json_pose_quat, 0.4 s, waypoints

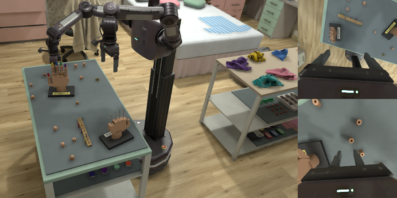R 588 -368 935, 0 0 -100, -49 -87 0, 38. L 527 244 1266, 0 0 -100, 0 -100 0, 110. Base. Camera 1194 1315 1978, -54 -60 -59, -78 61 10
{"right": {"position": [0.588, -0.368, 0.935], "rotation": [0.000, -0.967, 0.254, 0.001], "gripper": 0.038}, "left": {"position": [0.527, 0.244, 1.266], "rotation": [0.000, -1.000, 0.000, 0.001], "gripper": 0.110}, "base": [0.000, 0.000, 0.000]}

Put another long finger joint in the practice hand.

{"right": {"position": [0.606, -0.398, 0.905], "rotation": [-0.001, -0.967, 0.254, -0.002]}, "left": {"position": [0.527, 0.245, 1.266], "rotation": [0.000, -1.000, 0.000, 0.000]}}
